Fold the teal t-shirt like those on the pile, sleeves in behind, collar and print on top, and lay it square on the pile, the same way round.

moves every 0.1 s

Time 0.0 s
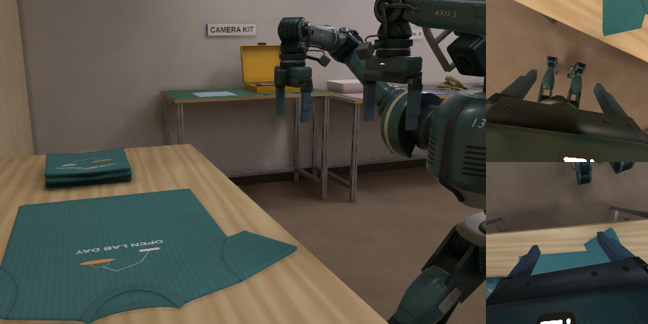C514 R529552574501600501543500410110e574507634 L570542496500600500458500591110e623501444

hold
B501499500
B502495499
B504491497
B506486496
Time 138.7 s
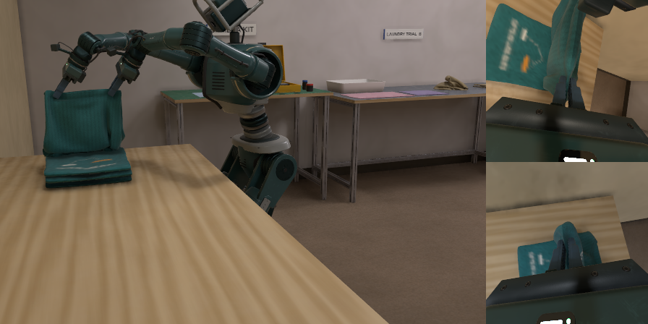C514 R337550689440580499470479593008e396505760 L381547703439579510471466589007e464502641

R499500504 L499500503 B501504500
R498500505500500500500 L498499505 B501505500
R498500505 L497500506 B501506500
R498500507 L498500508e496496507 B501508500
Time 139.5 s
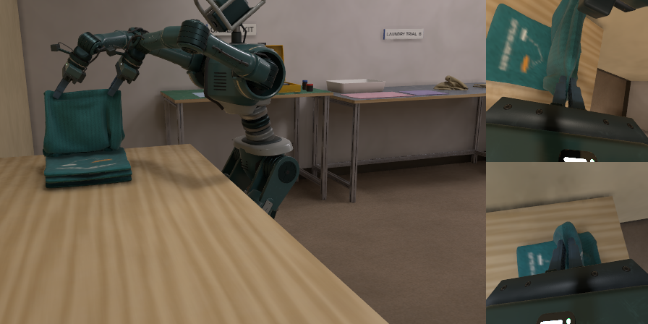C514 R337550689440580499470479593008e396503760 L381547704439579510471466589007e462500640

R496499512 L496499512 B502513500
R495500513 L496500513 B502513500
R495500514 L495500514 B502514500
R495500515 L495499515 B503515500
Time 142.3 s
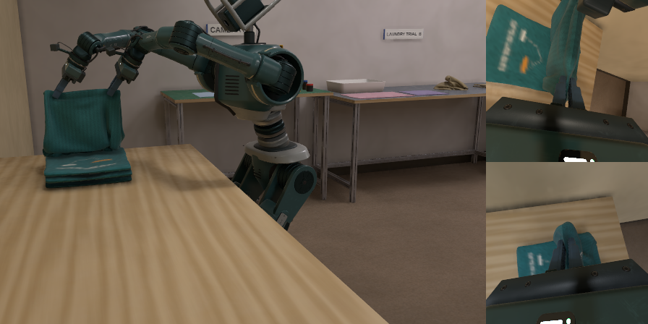C514 R337550689440580499470479593008e402502758 L380547704439579510471466589007e457501637

hold
hold
hold
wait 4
R503500492 L503501492
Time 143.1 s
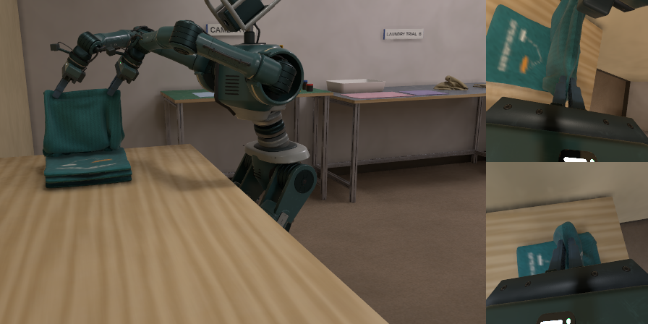C514 R337550689440580499470479593008e402502758 L380547704439579510471466589007e457501637

R505501484501500501500 L505501484
R506502481 L506502480
R506503482 L506503482
R505504484501500500500 L506504483
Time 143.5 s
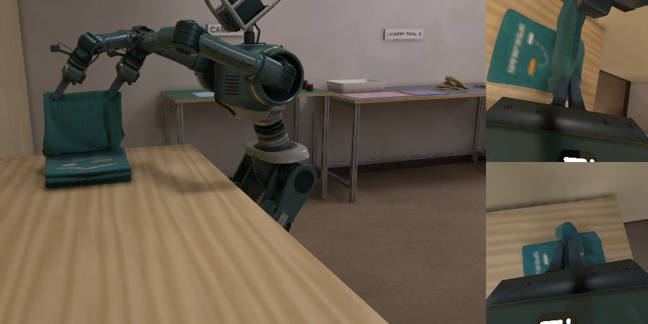C514 R339551682440580500470478593008e402502751 L383548696439578510471466589007e459501629

R505504484 L506505483500500499500
R505505483501500501500 L506506483
R505506484502500501500 L506506484e506499487
R505507486 L505507485
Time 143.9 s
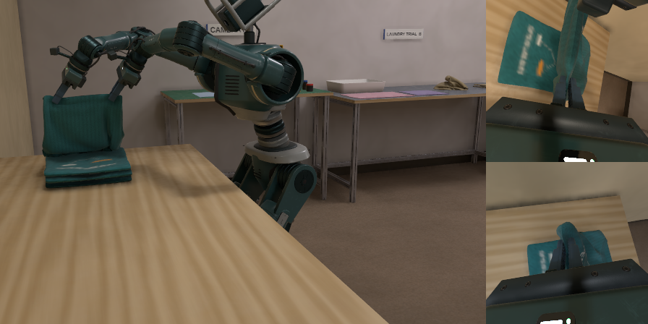C514 R341553675439580501470476592008e402503744 L385551689439579510471466589007e462501622

R505507486502500500500 L505508486501500500500
R504510486 L505511486
R504513486502500501500 L505512486
R504514487502500501500 L505514487501500499500
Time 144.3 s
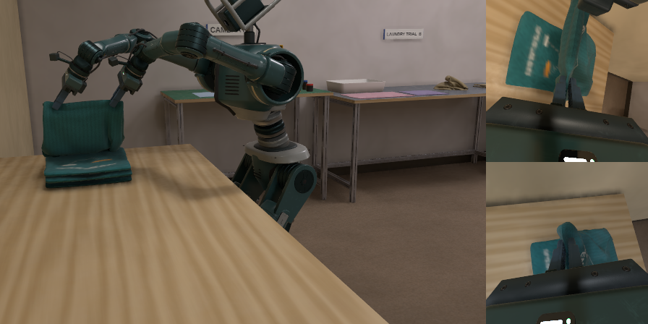C514 R343557668439579503470473592008e403505737 L387555683439579511471465589007e464503616

R504515487502500500500 L505516488
R504518487502500500500 L504518487501500500500
R504519488502500501500 L505519488501501500500
R504521488502500501500 L505520488e505508488
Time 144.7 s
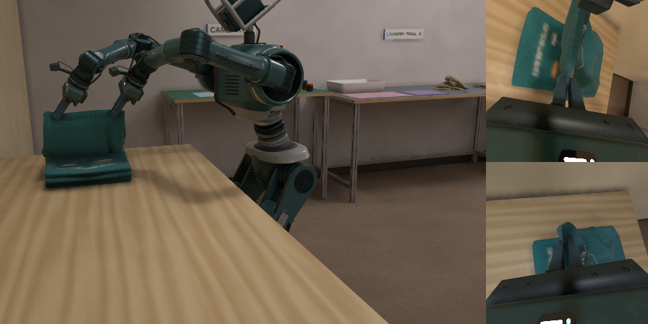C514 R345565663439579506471471591008e403509730 L389563677440579513471464589007e466508610

R504519489502500500500 L504520490501500500500e504507491
R502512494 L502513494
L501504498
hold
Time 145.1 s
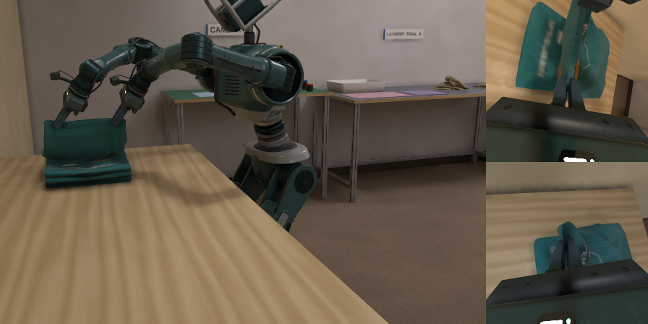C514 R346570660439579507471469590008e404512726 L390568674440579514471463588007e467510608

R500500500
hold
hold
R502501497 L502501496
R503503493 L503502493501500500500
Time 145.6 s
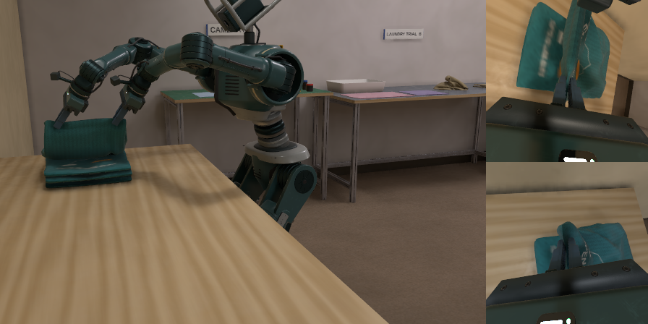C514 R346571659439579507471469591008e404512725 L390569673440579513471463588007e467510607

R503504491501500501500 L504504491
R503504492502500501500 L504505492501500500500
R503505493 L503505493501500501500
R503505493 L503505493
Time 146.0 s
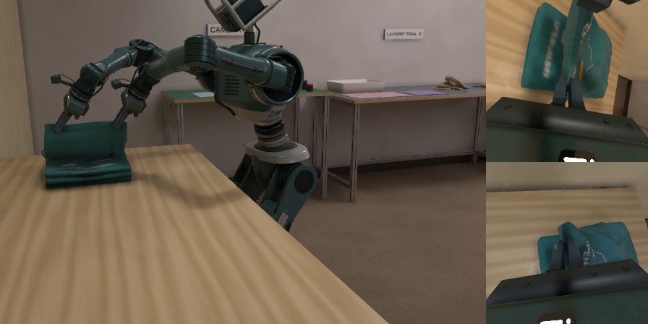C514 R348573656438578508471468590008e405514721 L392571670439578515472461588007e469511604

R503506493501500500500 L503506493501500500500
R503506493 L503506493
R502507493501500501500 L503506493501500500500
R502506493501500501500 L503506493
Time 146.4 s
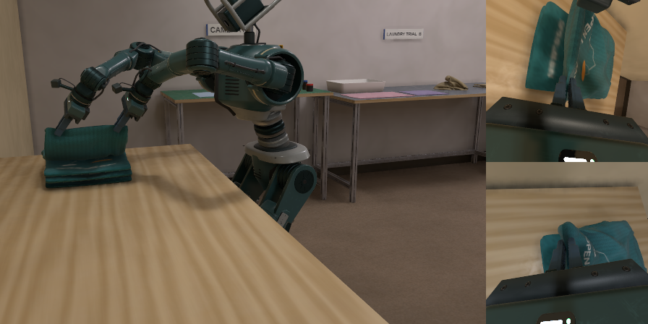C514 R349576652438578509471466590008e407517717 L393573667439578516471460587007e471513601

R502507494 L503508494501500500500
R502508495501500501500 L502508495
R502509494502500501500 L502508495501500500500
R501509494 L502509495502501500500e504503495
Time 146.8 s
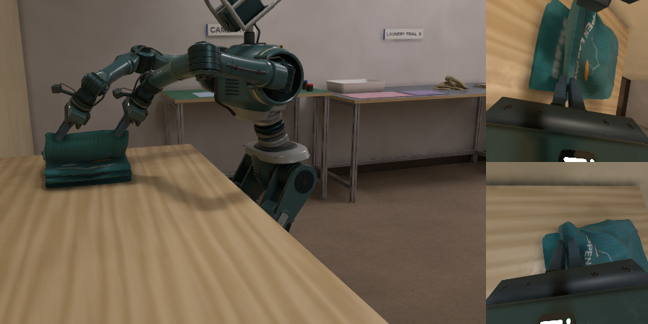C514 R350579650438577511471464589008e408519714 L394577664439577517472459586007e473516599

R501510495502500500500 L502510495
R501510496 L502510495501500500500
R502511495501499501500 L502511495
R502512496501499501500 L502512496501500500500
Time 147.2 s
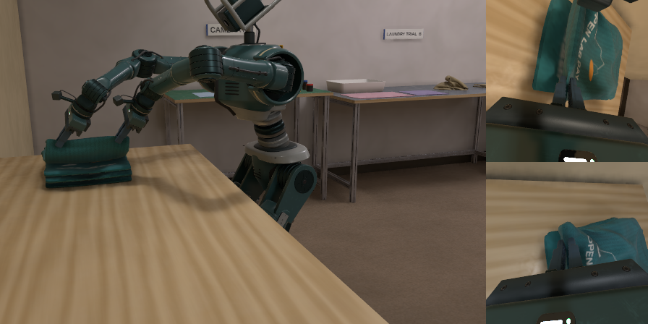C514 R350584648437577512471462588008e410523710 L394582662439577518472457586007e474518597

R501513496502500501500 L502512497
R501512496 L502512497501500500500
R501507498 L501507497
R500502499
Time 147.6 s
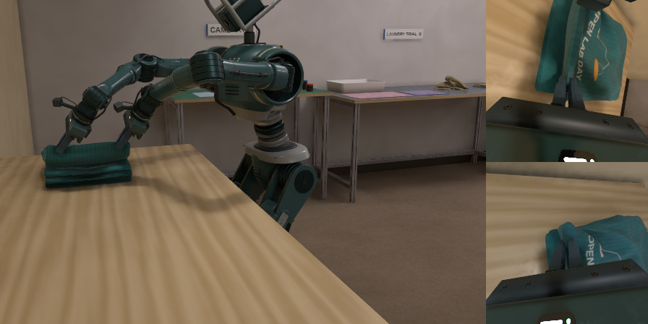C514 R351588647437576513472461588008e411526707 L395586661439577519472456586007e475522596

hold
hold
R500500500
R500502500501500500500 L500502500501500500500
R499504498502500501500 L500505498503500500500
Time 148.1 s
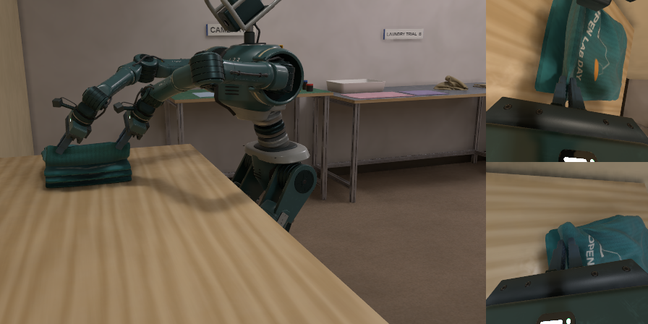C514 R351589646437576514471460587008e412527707 L395586661439577520472455585007e475522595

R500507497503500502500 L500507497504501500500
R500507497503500502500 L500507497504501501500
R499507497502499502500 L500507497504500501500
R499507498502499501500 L500507497504500501500
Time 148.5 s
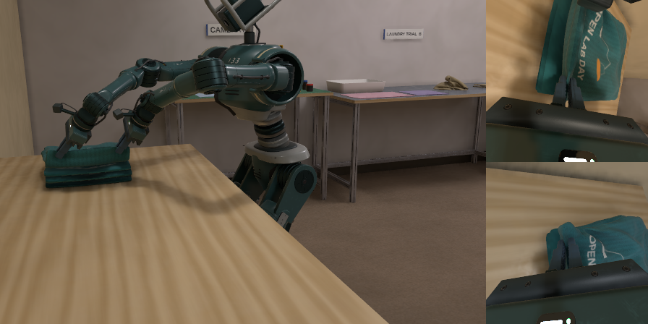C514 R351592645435574516472457586008e414530704 L395589659438575525473450582007e477526593

R500507498503500501500 L500507498504500501500
R500507498503500502500 L501507499504500501500
R500507498503500502500 L501506498504500501500
R499507499503500502500 L501506499504501500500
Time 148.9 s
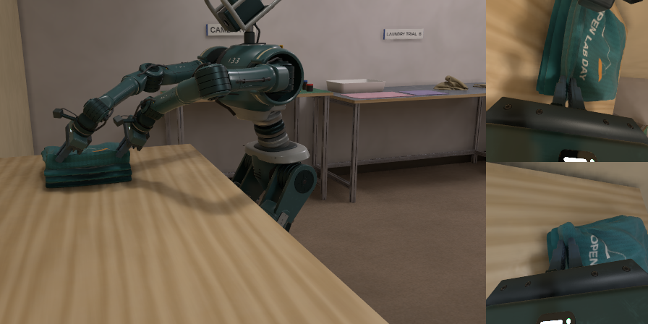C514 R351595644433572520473452584008e417534700 L395592659438572530474445579007e479529591

R500507499503499502500 L501507499504501500500
R500506499502499502500 L501507499504500501500e503505497
R500507499503500502500 L500507499504500501500
R500507500503500502500 L500507500504501500500
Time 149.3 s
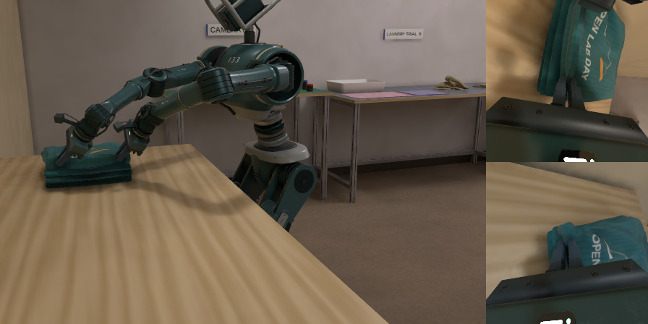C514 R351597644431569522474448581008e421538697 L395595658437570535475440576007e480532590

R500506500502499501500 L500505500503501500500
R499504501 L500503500
hold
hold
hold
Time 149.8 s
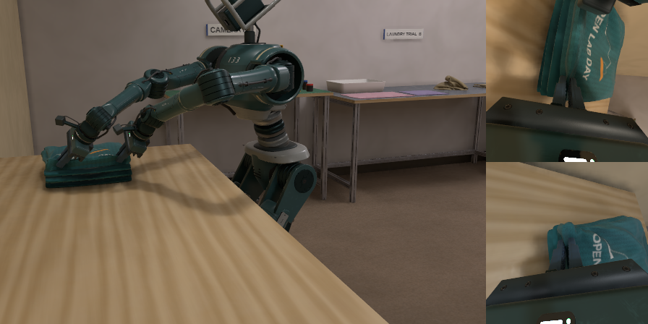C514 R351598644430568522473447580008e422540696 L395596658437569536476438575007e481533590

R499503500500501499510 L500503500500500500505
R499505499500501499508 L501504499500500500510
R500505498500500500500 L501504498
R501503497500500500507 L501502497499500500508
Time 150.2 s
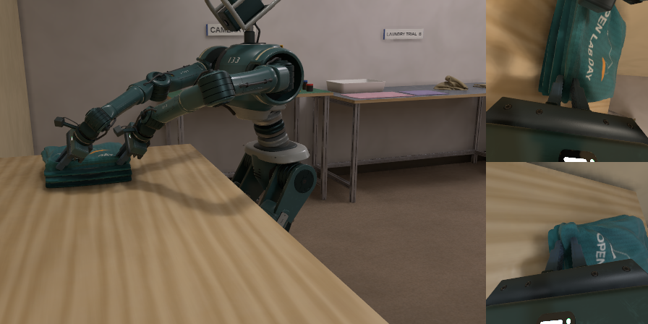C514 R351599643431568523474447581016e424542695 L395597658437568537476438575017e481534589

R501503496 L501502496
R501503495500500500512 L501503494500499499509
R501501496 L501501495
L501500496
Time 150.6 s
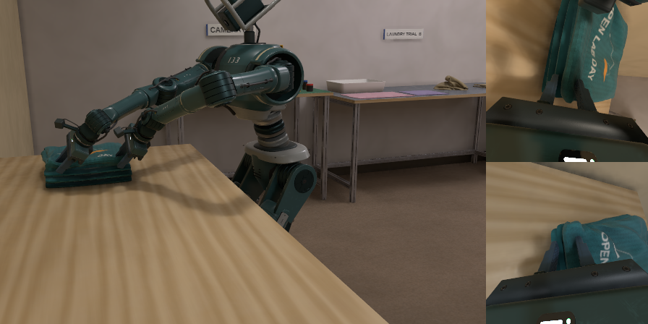C514 R352600642431568523474447581033e431546691 L396598656437569536475438575033e482534589

R500500499500500500500
hold
hold
hold
R502498497498500499500e486490508 L501496499498501500503
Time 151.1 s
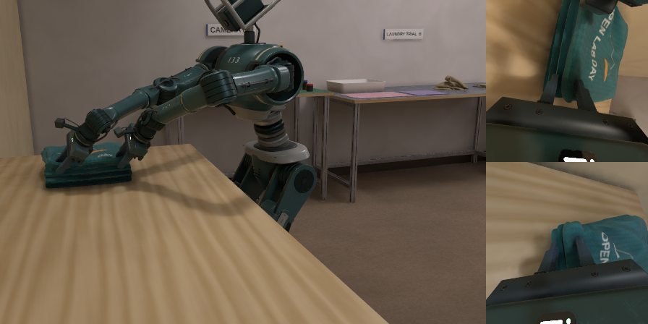C514 R352599642431568522474447581033e431546690 L396597656437569536475438575034e482534588

R504495495497500499504 L502493498497501499504
R505491496496500499500 L503491498497500498500
R507490497496500499506 L504490497497500499500
R507488498496500499500 L505490496496500499500
